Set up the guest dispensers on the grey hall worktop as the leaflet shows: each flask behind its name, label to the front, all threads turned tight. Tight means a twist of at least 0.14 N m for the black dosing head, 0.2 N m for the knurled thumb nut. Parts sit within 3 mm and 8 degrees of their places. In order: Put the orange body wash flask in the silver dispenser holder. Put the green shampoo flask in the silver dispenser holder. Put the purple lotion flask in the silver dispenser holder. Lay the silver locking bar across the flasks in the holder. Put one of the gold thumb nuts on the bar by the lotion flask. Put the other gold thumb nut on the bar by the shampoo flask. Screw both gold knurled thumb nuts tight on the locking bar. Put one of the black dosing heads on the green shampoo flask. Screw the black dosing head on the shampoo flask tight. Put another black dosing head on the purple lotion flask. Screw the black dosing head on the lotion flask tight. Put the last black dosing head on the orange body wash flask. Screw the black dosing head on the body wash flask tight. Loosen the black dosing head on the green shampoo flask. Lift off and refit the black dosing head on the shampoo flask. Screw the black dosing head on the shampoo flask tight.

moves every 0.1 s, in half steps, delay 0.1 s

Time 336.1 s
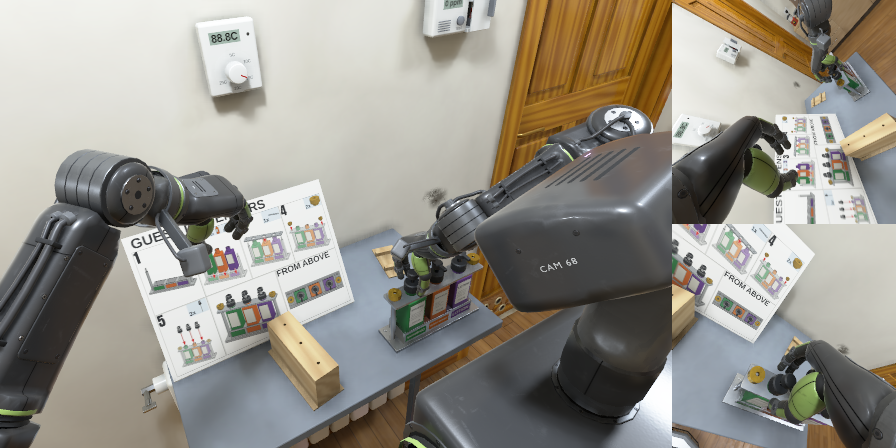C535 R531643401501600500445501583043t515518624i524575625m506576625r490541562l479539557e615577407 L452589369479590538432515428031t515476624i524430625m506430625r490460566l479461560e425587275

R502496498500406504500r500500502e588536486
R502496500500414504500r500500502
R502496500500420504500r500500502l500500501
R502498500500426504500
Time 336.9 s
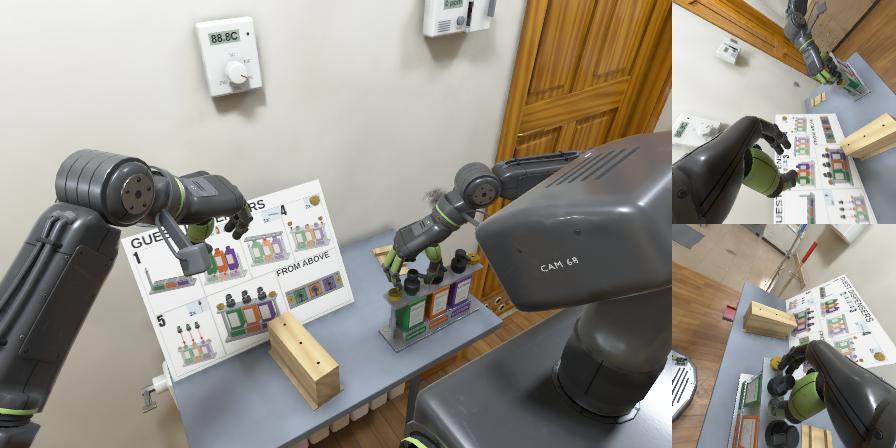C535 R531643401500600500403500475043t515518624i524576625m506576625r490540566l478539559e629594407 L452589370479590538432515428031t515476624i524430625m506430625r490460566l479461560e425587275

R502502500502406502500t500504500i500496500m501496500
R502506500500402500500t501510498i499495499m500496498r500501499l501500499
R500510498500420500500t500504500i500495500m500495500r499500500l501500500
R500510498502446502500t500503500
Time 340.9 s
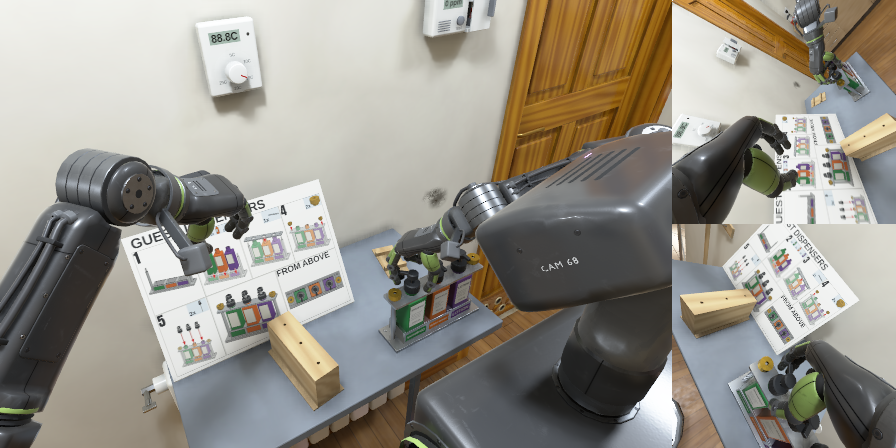C535 R531643401501600500408501539043t515518624i524576625m506576625r490540565l478540558e628584405 L452589370479590538432515428031t515476624i524430625m506430625r490460566l479461560e425587275

R502496500500426502500
R502496500500426504500
R502498498500420502500e491554515
R502498502500416502500e476566522
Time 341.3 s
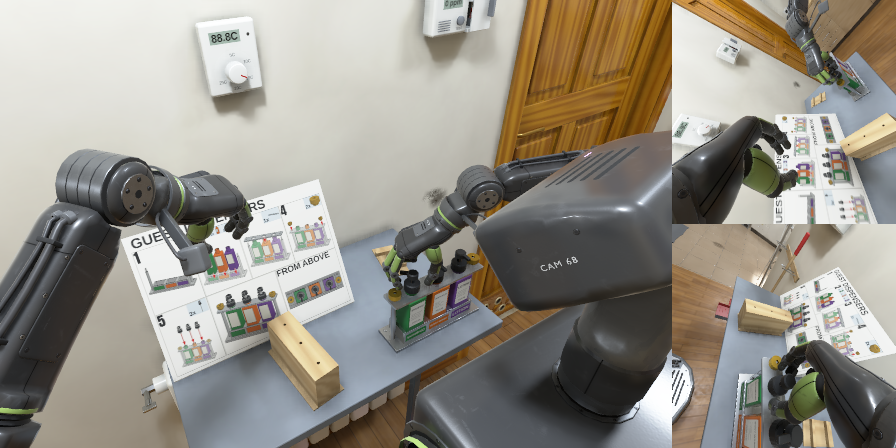C535 R531643401500600500402500483043t515518624i524576625m506576625r490541566l479540559e630591406 L452589370479590538432515428031t515476624i524430625m506430625r490460566l479461560e425587275

R502502500500410500500t500510500i500490500m500490500
R502506500500402500500t500512500i500489500m500489500
R500508500500410502500t500504500i500496500m500496500
R500510498500432502500t501504499i499499500m500499500r500500499
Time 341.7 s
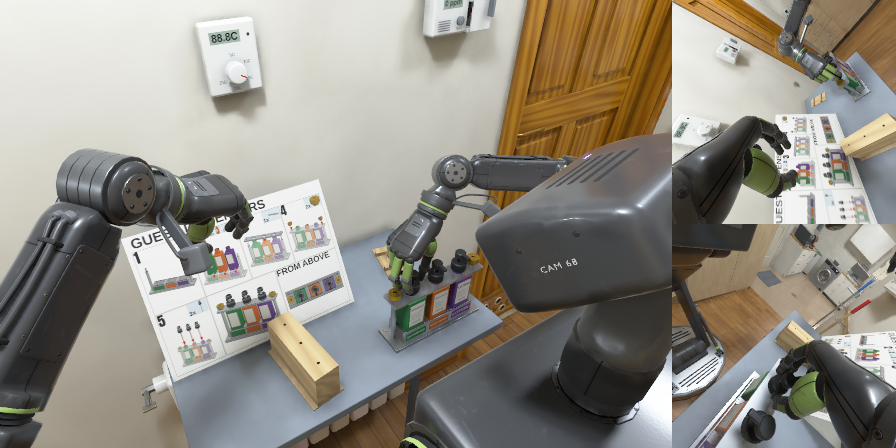C535 R531644401500600499435499424027t515526625i524568625m506568625r490541566l479540559e618600411 L452589370479590538432515428031t515476624i524430625m506430625r490460566l479461560e425587275

R502510498502466500500t501513496i499495498m500496498r500500497l500500498
R504506498502506498500t502523492i498490497m500493497
R504504498502546498500t501523492m500493497r500500497l501500497e535490491
R502504496500580498500t502523492i498489497m499491497r500500497
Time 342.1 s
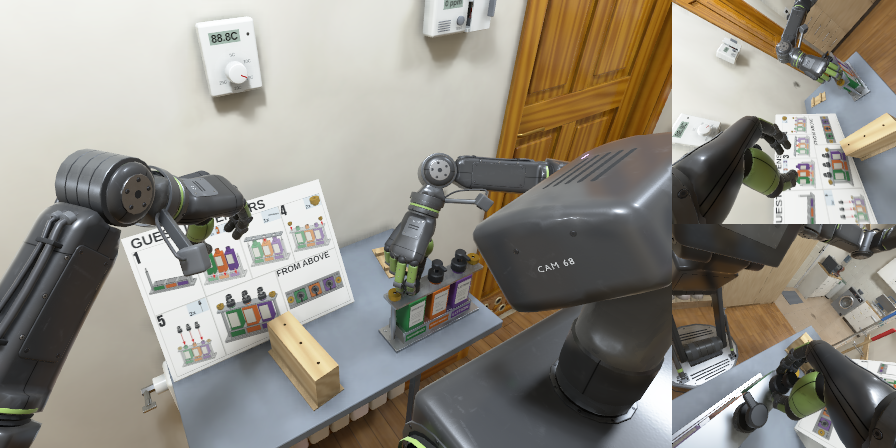C535 R531645401500600500435500424024t514528623i523567625m507567624r490540563l479540557e618601411 L452589370479590538432515428031t515476624i524430625m506430625r490460566l479461560e425587275

R502504496500594500500t503522493i499489497l501501498
R500504498500590500500t505523493m499491498r500500497l500500498e556466477
R500502498500584498500t505522493m500490497l500500498
R500502496500580500500
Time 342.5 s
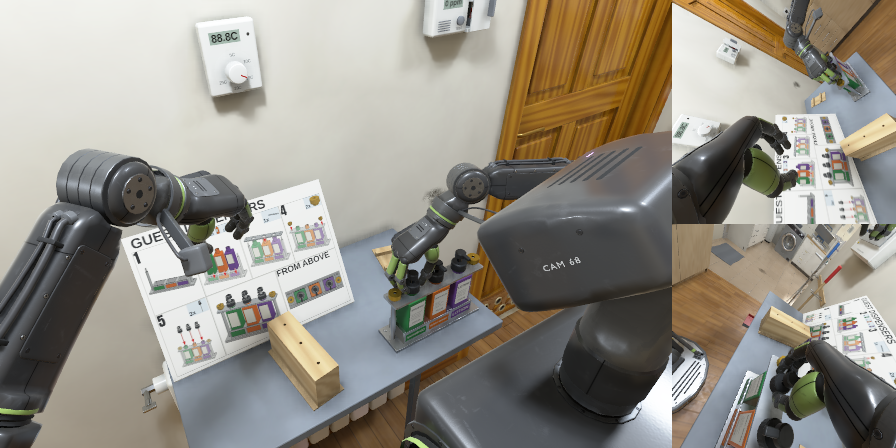C535 R531645401501600500402501480024t515528623i524567625m506567624r490540560l479540554e629594407 L452589369479590538432515428031t515476624i524430625m506430625r490460566l479461560e425587275

R500504496500578500500r500501497l500501498
R500504496500578500500e494472497
R500504496500578500500
R500504496500580500500r500501499l500501499
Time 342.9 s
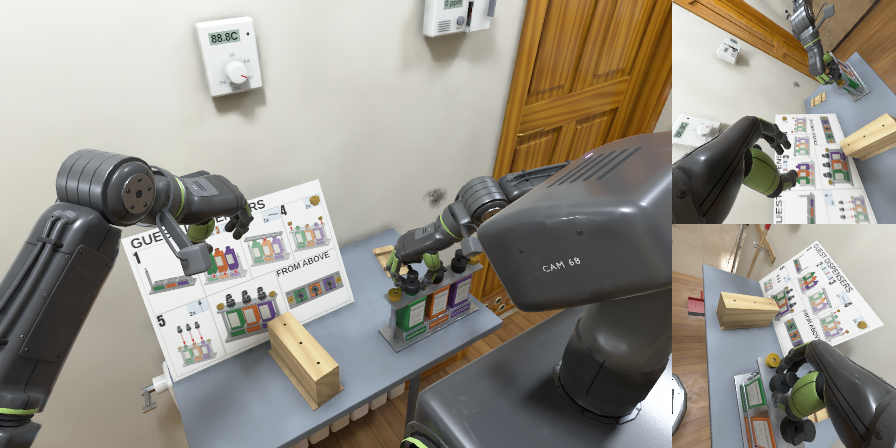C535 R531645401500600500407500537024t515528623i524567625m506567624r490541557l478541552e629589406 L452589369479590538432515428031t515476624i524430625m506430625r490460566l479461560e425587275

R500504496500586498500e440474517
R500504496500594498500
R498506498500602498500r499501499e392468518
R498506498500606500500
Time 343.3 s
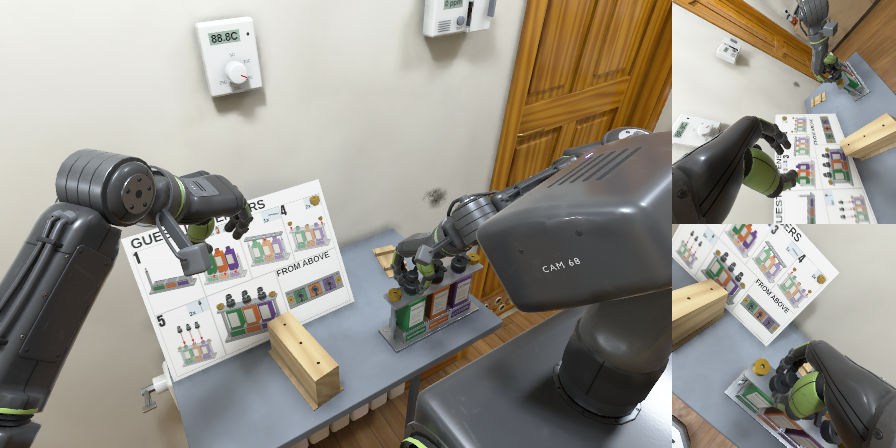C535 R531645401500600499453501588024t515528624i524566625m506566624r490542556l478542551e612583410 L452589370479590538432515428031t515476624i524430625m506430625r490460566l479461560e425587275

R500504498502606500500
R500504500502604498500e388470492
R500504500500594498500t501513497i499494499m500495499e404444475
R502504500502570500500t500501500i500499500m500499500e434446472
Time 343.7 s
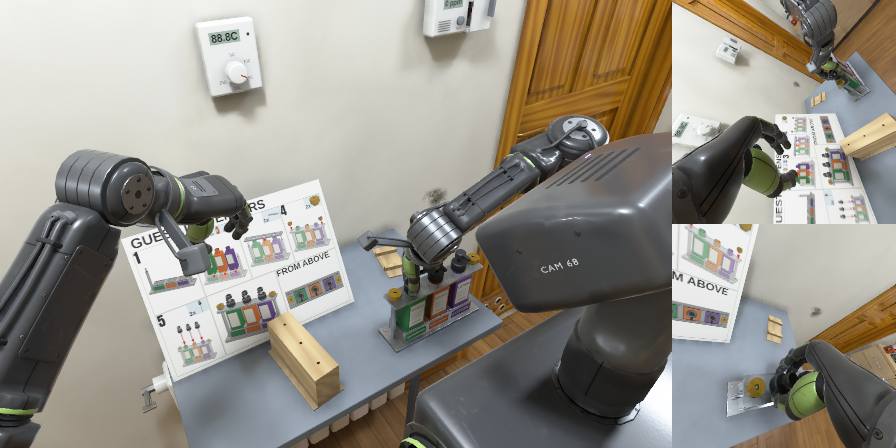C535 R530645401500600499526500597024t514528624i524567625m506567624r489542556l478542551e590576408 L452589370479590538432515428031t515476624i524430625m506430625r490460566l479461560e425587275

R502500500502534500500t501498500i500502500m500502500
R502494500500494500500t501496500i500504500m500503500
R504490500500458502500t501492500i500507500m500507500r500499502l500499501e534488499
R504488498500430502500t501492500i500507500m500508500r500499504l501498503e564490504
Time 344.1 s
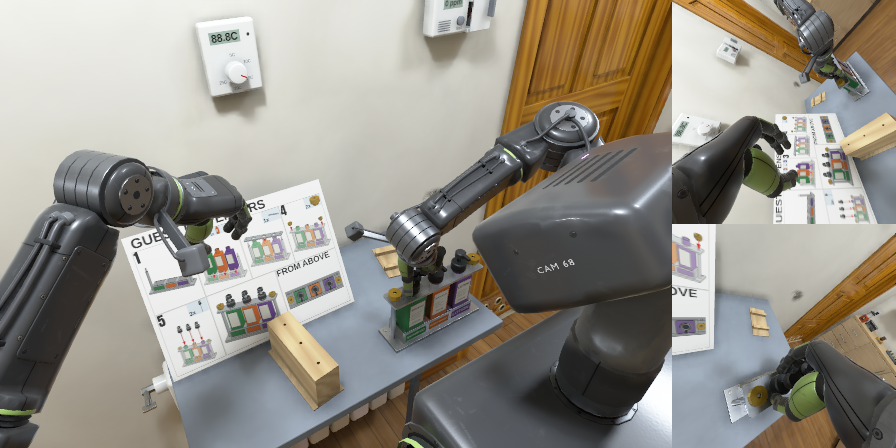C535 R530645401501600500526500597033t514523624i524571625m506571624r490542556l478542551e589571406 L452590370479590538432515428031t515476624i524430625m506430625r490460566l479461560e425587275

R504490496500412502500t501495500m500504501l501497504e585512510
R504494496500406502500r500499506l501499505
R504498498500406502500t500500501
R504498498500404502500i499500501r500499505l500500503
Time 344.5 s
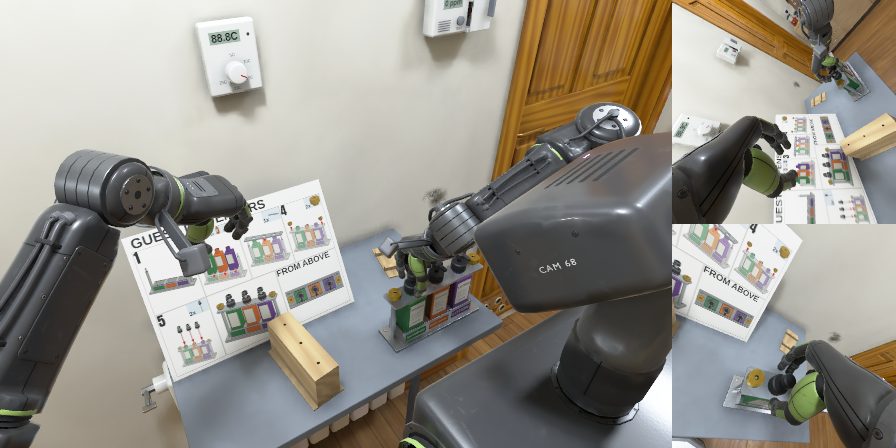C535 R531644401501600500459501591043t515518624i524576625m506575625r490540563l479539557e609576407 L452589369479590538432515428031t515476624i524430625m506430625r490460566l479461560e425587275

R504498498500406504500r500500502e600532487
R504498498500410504500r500500502l500500502
R502498500500416504500t500509500i500492500m500492500
R502500500500422504500t500503499i500498499m500499500
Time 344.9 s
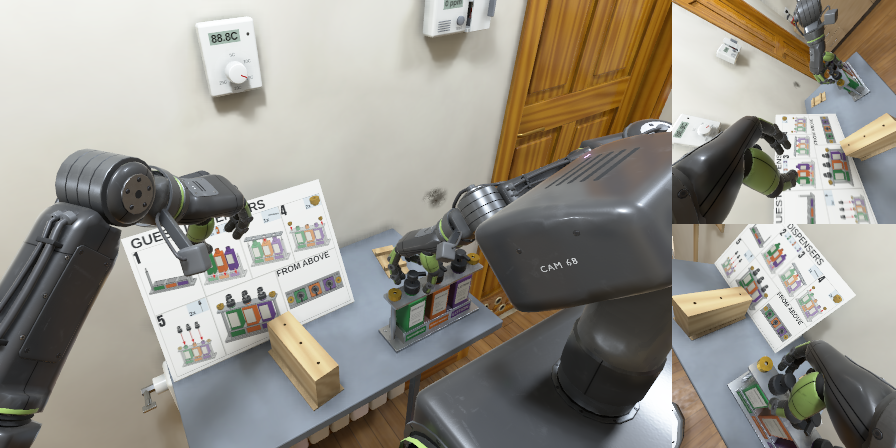C535 R531644401501600500411501545039t515520625i523574626m506573625r490540566l478539559e627582405 L452589370479590538432515428031t515476624i524430625m506430625r490460566l479461560e425587275

R502502500500426502500t501510498i500494499m500496499r500500499l501500499
R502504500500436502500t500504500i500495500m500495500r501500500l501500500
R500510500500448502500t500502500i500496500m500496500
R500510496500466502500t499496500i501501500m500496500r500500501e493514505
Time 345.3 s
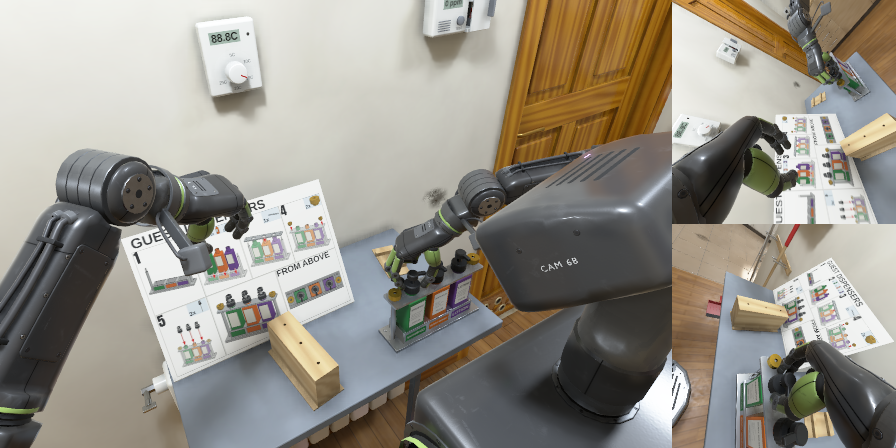C535 R531645402499600500400499498029t516524624i523569625m506568625r491540566l479539559e630588405 L452589370479590538432515428031t515476624i524430625m506430625r490460566l479461560e425587275

R503510492t499502500i501499500m500499500e496500502
Rt500514497i501495499m500496498r499500498l500500499e496500502
Rt501524494i500491498m500492497r500500497l500500497
Rt502526492i500488497m500490496r500500497
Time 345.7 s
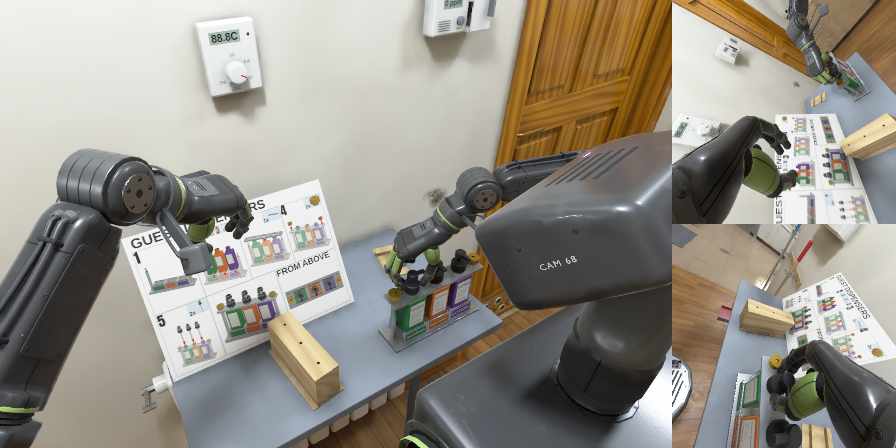C535 R531645402498600500400498493025t514527624i523568625m506566624r490540565l479539558e631588405 L452589370479590538432515428031t515476624i524430625m506430625r490460566l479461560e425587275

R503506494500508496500t503523493r500500497l501500497
R502506496498526496500t504523493i499488497m500489496r500500497
R503506494498546496500r500500497l501501498
R503508494500560496500t506523492r500500497l500500498e490492503
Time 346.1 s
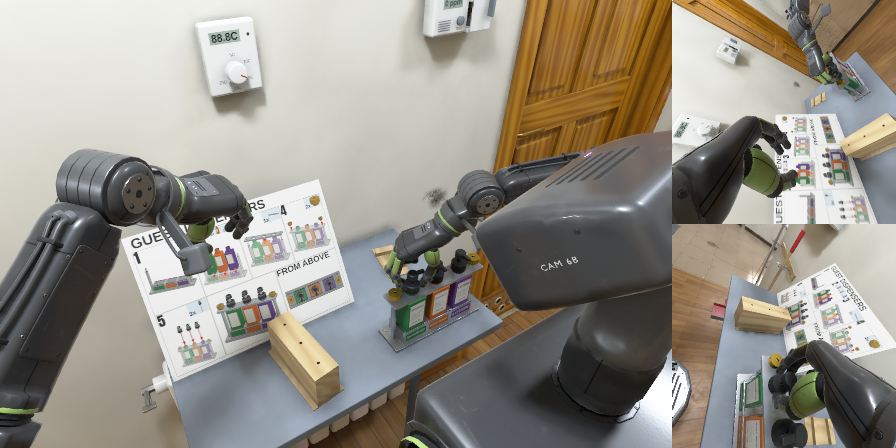C535 R531645402499600500401499511024t513527624i523566625m507566624r490540561l479540555e631586404 L452589370479590538432515428031t515476624i524430625m506430625r490460566l479461560e425587275

R503508494500568496500e481508510
R503508494498578496500r500501497l500500498e466528521
R503508494498588498500e443538529
R501506494500588498500t507523493l500501498e423520529
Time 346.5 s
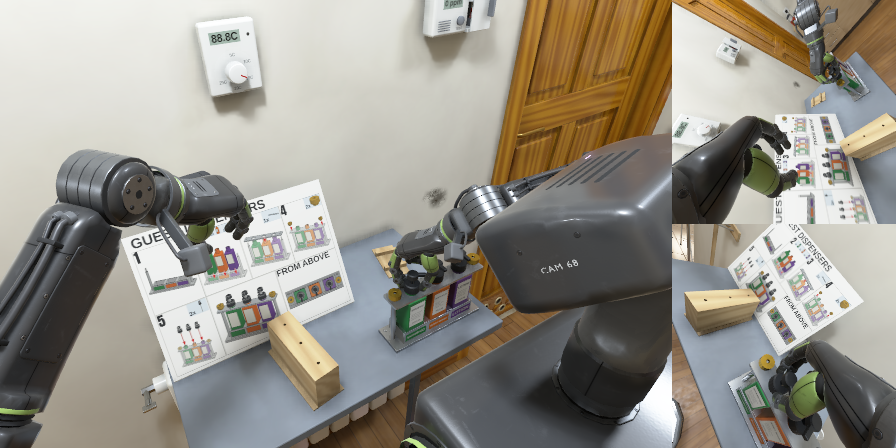C535 R531645402500600500423500563024t514528623i524567625m507566624r490541558l479540553e624590408 L452589370479590538432515428031t515476624i524430625m506430625r490460566l479461560e425587275

R500506496500570498500
R500506496500548498500t507523493r500501499l500501499
R500506496500524498500
hold
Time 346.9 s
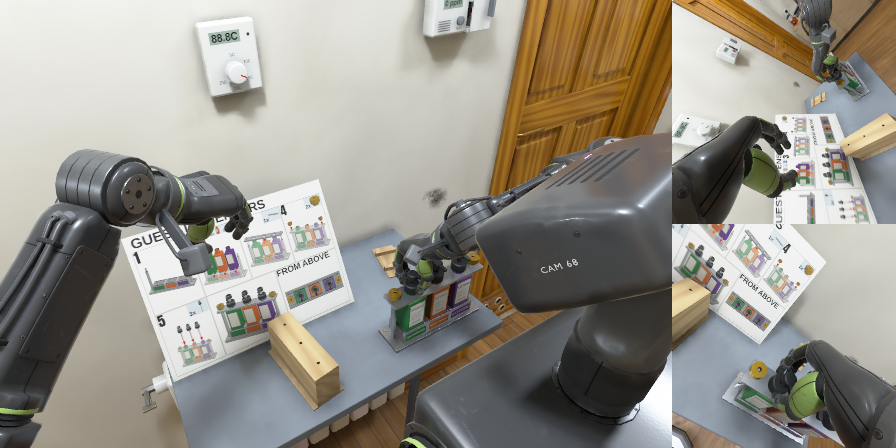C535 R531645401500600501451499587024t514527624i524566625m507565624r490542557l478541551e614590411 L452589370479590538432515428031t515476624i524430625m506430625r490460566l479461560e425587275

Rt507523493m499490497r499501499l500501500
hold
R500506496498506500500t508527490i498487496m499488496r499501499
R500506496498522500500t508528490i498486496
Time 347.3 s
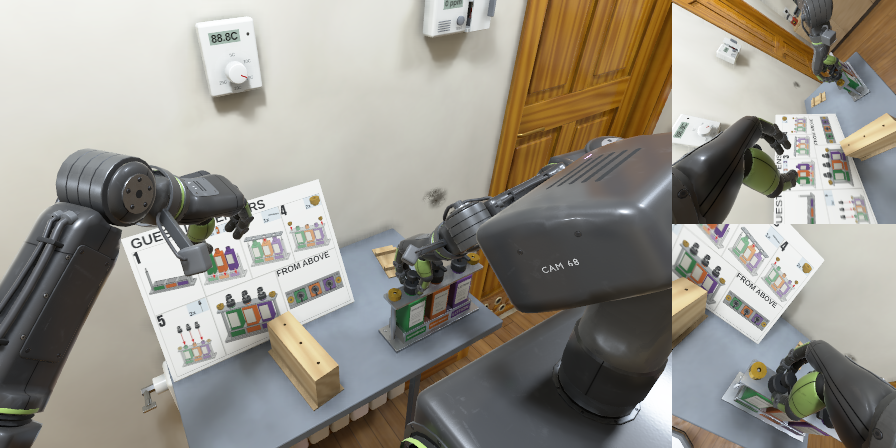C535 R531645401500600500453499588024t515527624i523567625m506565624r490542556l478542551e613590411 L452589370479590538432515428031t515476624i524430625m506430625r490460566l479461560e425587275

R500506496498534498500
R498506496500540498500
R498504496500542500500
R498504498498542500500
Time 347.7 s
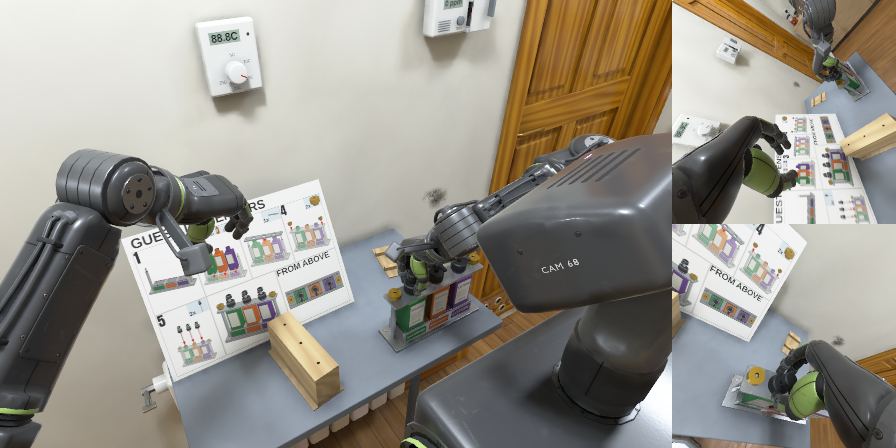C535 R531645401500600500478499598024t514527624i523566625m506565624r489543556l478542551e604589412 L452589370479590538432515428031t515476624i524430625m506430625r490460566l479461560e425587275

R500506498498536500500t509529489
R500504498500522500500
hold
Rt512529489m499487495
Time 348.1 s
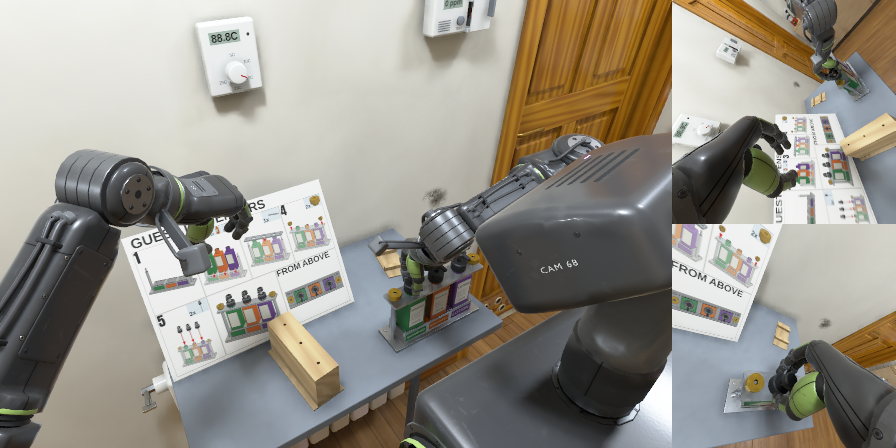C535 R531645401500600500494500600023t513527624i524566625m506565624r489543556l478542551e599589412 L452589369479590538432515428031t515476624i524430625m506430625r490460566l479461560e425587275

hold
R500504498500506500500e492492499
R500504498500516500500e476480494
R498504498500526500500e471472493
R498504498500530500500e467468491
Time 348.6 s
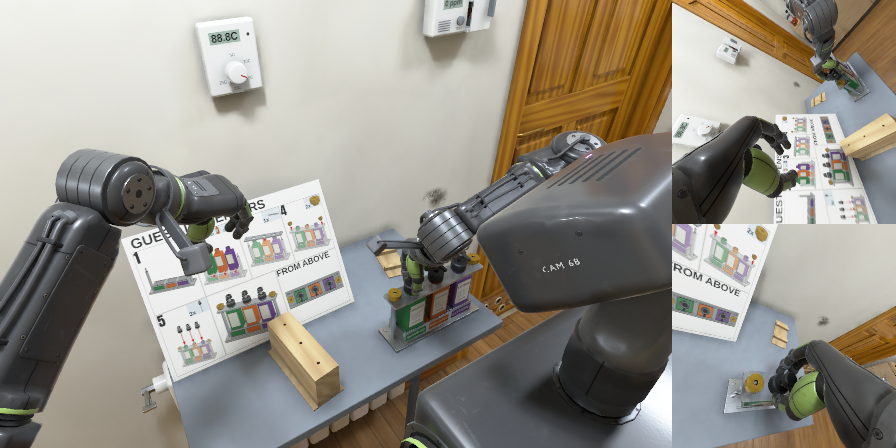C535 R531645401500600500501500600023t513528623i524566625m505565624r489543556l478542551e596585411 L452589370479590538432515428031t515476624i524430625m506430625r490460566l479461560e425587275

R498504498500530500500t513529489i497486496e467468489
R498504500500530500500e469470489
R500504500500526500500e475474490
R500504500500516500500t516529489
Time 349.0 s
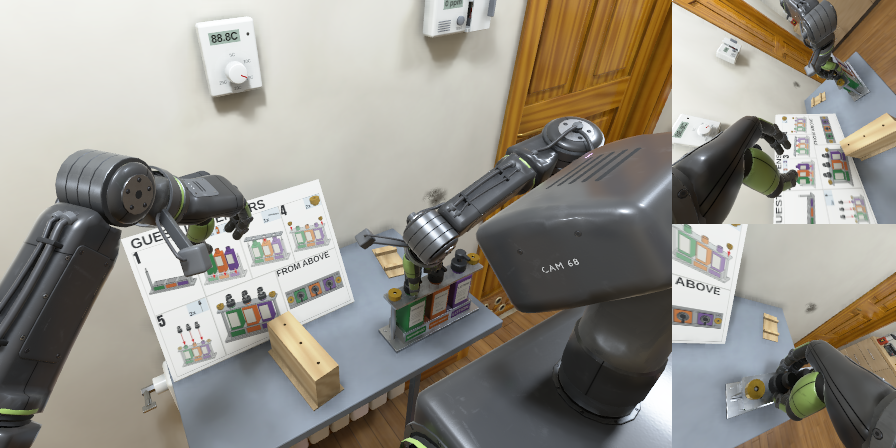C535 R531645401500600500521500598022t511528623i524566625m505565624r489543556l478542551e591578409 L452589369479590538432515428031t515476624i524430625m506430625r490460566l479461560e425587275

R500504500500508500500
hold
Rt518529489
R502498500500500500500
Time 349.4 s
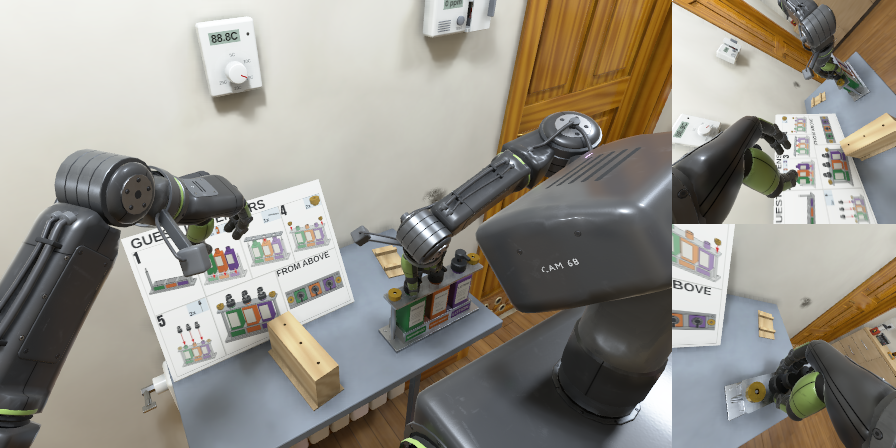C535 R531645401500600500524500597022t511528623i524566625m505565624r489543556l478542551e590577409 L452589369479590538432515428031t515476624i524430625m506430625r490460566l479461560e425587275

Rt519529488i497486495
hold
hold
R502498498500500500500
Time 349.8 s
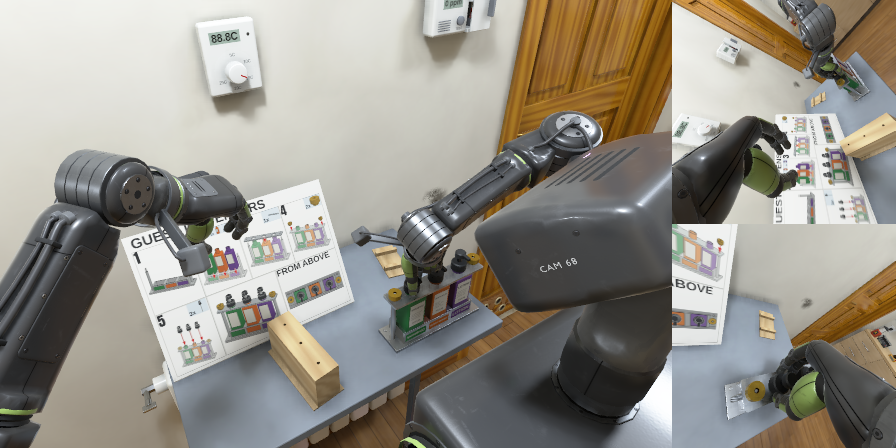C535 R531645401501600499523501597023t513528624i523566625m505565624r489543556l478542551e591577409 L452589369479590538432515428031t515476624i524430625m506430625r490460566l479461560e425587275

hold
hold
hold
R502500500502504502500t510524491i498487496m501489495
R502502500502506502500t504510498i499495499m500495499
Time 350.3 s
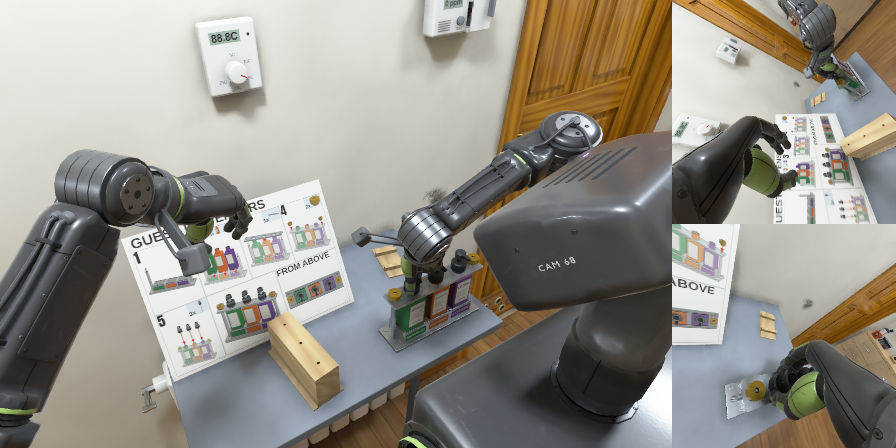C535 R531645401501600500522500598023t518528624i523566624m505565624r489543556l478542551e591577409 L452589370479590538432515428031t515476624i524430625m506430625r490460566l479461560e425587275

Rt500499500i500501500m500501500
R502498500t500498500i500503500m499503500
R502494500498500500500t501496500i500505500m500504500e500490496
R502490500500498500500t500490500i500511501m500510501r500500503l501498502e503482494
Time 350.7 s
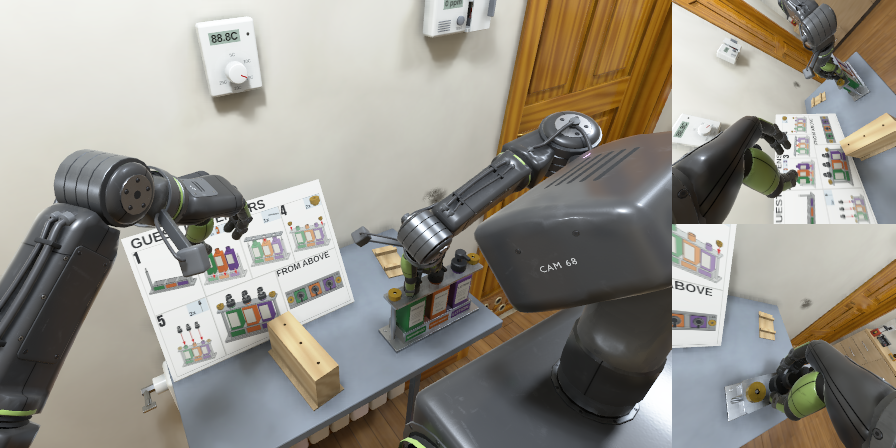C535 R531645401500600500524500597028t517525624i524568625m504568624r489543556l478542551e591576408 L452589370479590538432515428031t515476624i524430625m506430625r490460566l479461560e425587275

R504490498t498491500i500508501m501508501r500499504l500499503
Rt498495500i500503500m501505500r500498507l501498505
Rt498499500m501501500l500499504
Rm501500500r500501503
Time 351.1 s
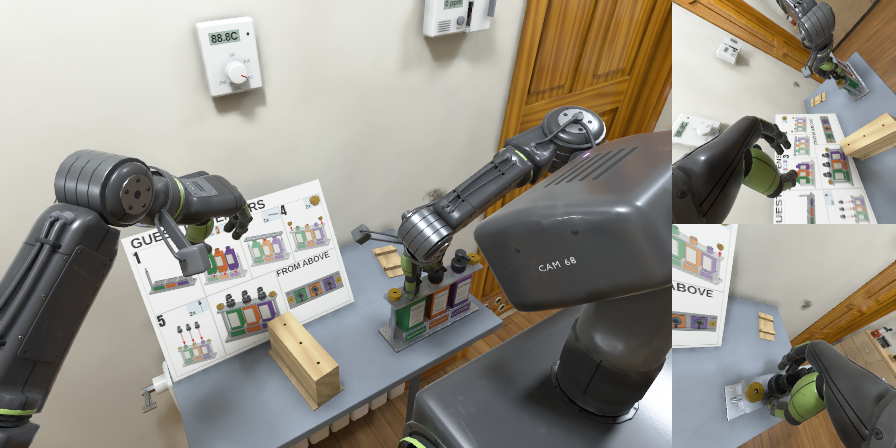C535 R531644401500600500523500597044t516517624i523576625m505576625r490541562l478540555e591575408 L452589369479590538432515428031t515476624i524430625m506430625r490460566l479461560e425587275

R502496500r500500502l500500502
R502480500i500501500r500500502
R502462498500498500500l501500502
R504450498500482496500r500500501
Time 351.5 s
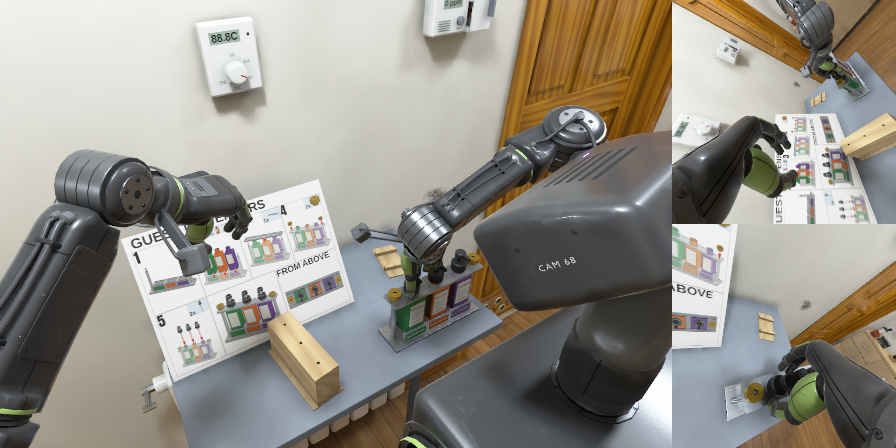C535 R531641401500600500523500597044t515517624i524576625m506576625r490541565l478540558e592573407 L452589370479590538432515428031t515476624i524430625m506430625r490460566l479461560e425587275

R502444500503464492500r500499501
R504452504507446491500
R503464506509432489500e553488493
R505472509511428489500e563496496
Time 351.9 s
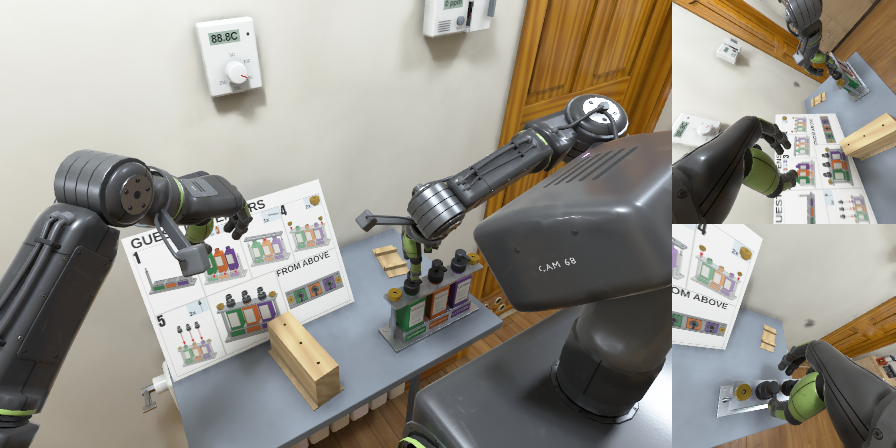C535 R531631402506600504491496599044t515517624i523576625m506576625r490540566l479540559e601569405 L452589369479590538432515428031t515476624i524430625m506430625r490460566l479461560e425587275

R507476511513426489500e570508499
R509480511513426491500e577518497
R511484513515426493500e583528496
R511484515516426496500e589536492
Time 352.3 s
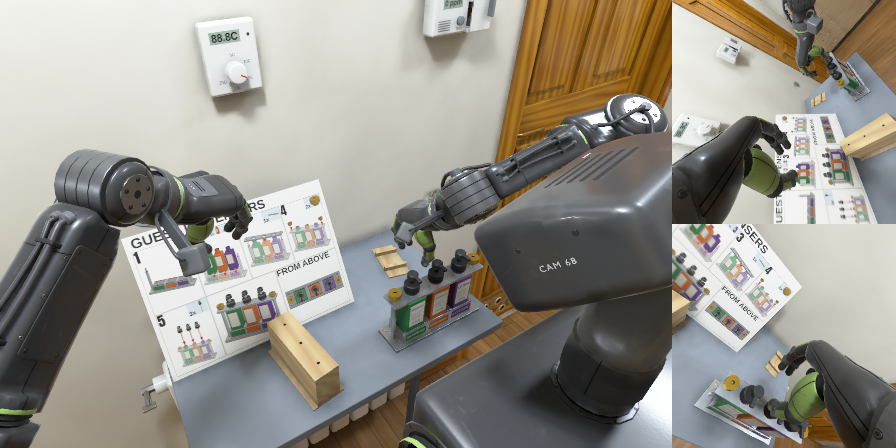C535 R532626405508598518439490579044t515517624i523576625m506576625r490540566l479540559e617572404 L452589370479590538432515428031t515476624i524430625m506430625r490460566l479461560e425587275

R512486517516426498500e590544486
R514488517516426501500e590550480
R514486519518428504500e582550478
R514486521516430505500e571544474
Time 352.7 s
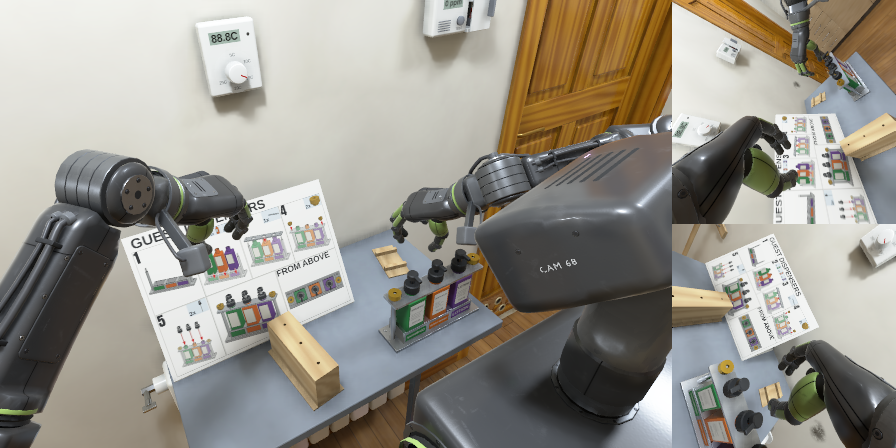C535 R534623410496595532407485532044t515517624i523576625m506576625r490540566l479540559e636582400 L452589370479590538432515428031t515476624i524430625m506430625r490460566l479461560e425587275

R514486521513434507500
R512484519511448507500
R508484517507462507500
R505488511504476504500
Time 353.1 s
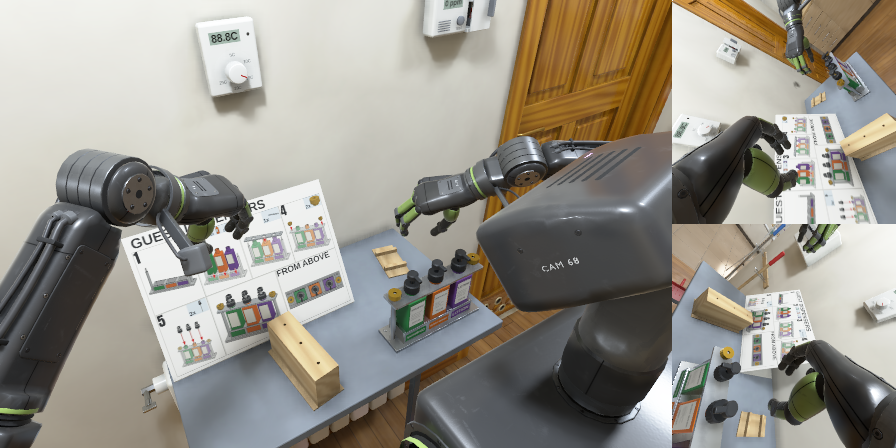C535 R535620414477591535403480488044t515517624i523576625m506576625r490540566l479540559e645589397 L452589370479590538432515428031t515476624i524430625m506430625r490460566l479461560e425587275

hold
hold
hold
hold
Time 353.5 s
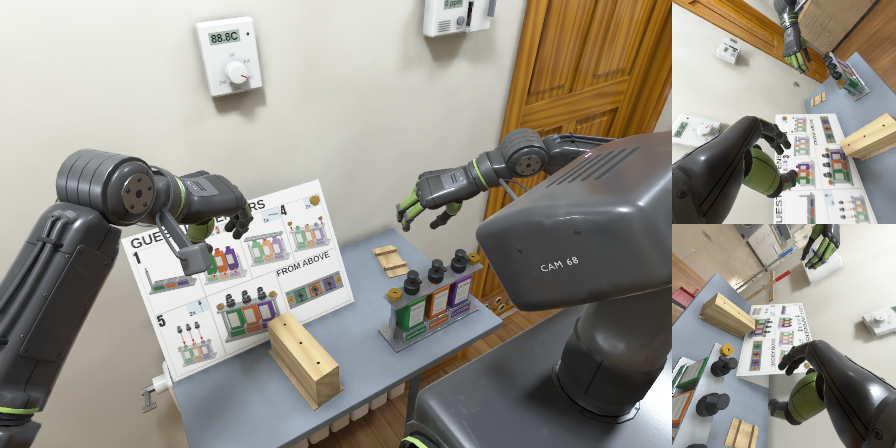C535 R536619415473590534404479481044t515517624i523576625m506576625r490540566l479540559e645589396 L452589370479590538432515428031t515476624i524430625m506430625r490460566l479461560e425587275

hold
R500498498
hold
R500498498
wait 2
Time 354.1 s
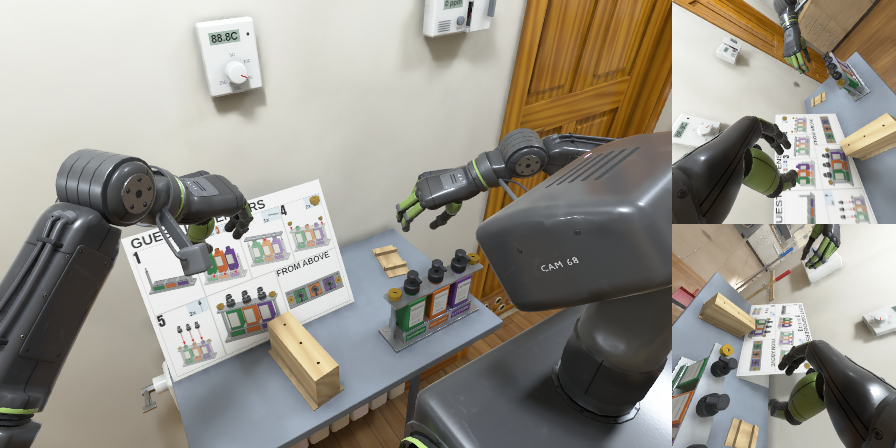C535 R535619415473590534404479481044t515517624i523576625m506576625r490540566l479540559e645589397 L452589370479590538432515428031t515476624i524430625m506430625r490460566l479461560e425587275

hold
hold
hold
hold
